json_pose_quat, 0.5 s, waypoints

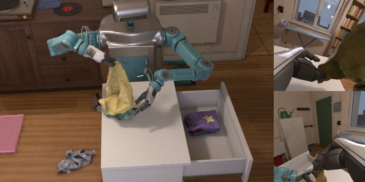R 558 -92 575, -28 70 -66, 88 46 11, 0, tips 13 42 126, 21 49 125, 4 52 126. L 603 -4 324, 18 -86 -47, -98 -21 0, 17, tips 16 -43 125, 21 -101 126, 4 -49 127. Base. Camera 1986 -29 1600, -76 2 -65, 5 100 -2
{"right": {"position": [0.558, -0.092, 0.575], "rotation": [0.323, -0.452, -0.791, -0.256], "gripper": 0.000, "thumb": [0.013, 0.042, 0.126], "index": [0.021, 0.049, 0.125], "middle": [0.004, 0.052, 0.126]}, "left": {"position": [0.603, -0.004, 0.324], "rotation": [0.323, 0.668, -0.540, 0.398], "gripper": 0.017, "thumb": [0.016, -0.043, 0.125], "index": [0.021, -0.101, 0.126], "middle": [0.004, -0.049, 0.127]}, "base": [0.000, 0.000, 0.000]}

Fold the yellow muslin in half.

{"right": {"thumb": [0.016, 0.053, 0.123], "index": [0.020, 0.043, 0.123], "middle": [0.004, 0.049, 0.124]}, "left": {"gripper": 0.000, "thumb": [0.016, -0.055, 0.120], "index": [0.021, -0.095, 0.127], "middle": [0.004, -0.042, 0.123]}}
